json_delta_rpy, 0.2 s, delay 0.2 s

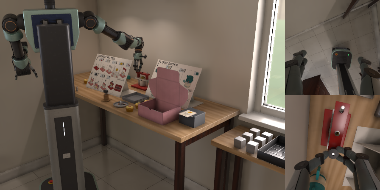R 417 -676 148, 0 1 -100, -63 77 0, 17, tips 0 -17 144, 12 17 146, -12 15 146. L 472 211 159, 0 0 -100, 0 -100 0, 126, tips 0 75 145, 12 -74 147, -12 -74 147. Base. Camera -2021 75 796, 90 -29 -32, -31 -95 -1

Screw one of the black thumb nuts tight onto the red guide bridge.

{"right": {"position": {"x": -1.3, "y": -0.5, "z": 0.0}, "rotation": {"roll": -0.4, "pitch": 0.3, "yaw": -23.6}, "grip": 0.02, "thumb": {"thumb_x": 0.0, "thumb_y": 1.4, "thumb_z": -0.3}, "middle": {"middle_x": 0.0, "middle_y": -1.0, "middle_z": 0.4}}}
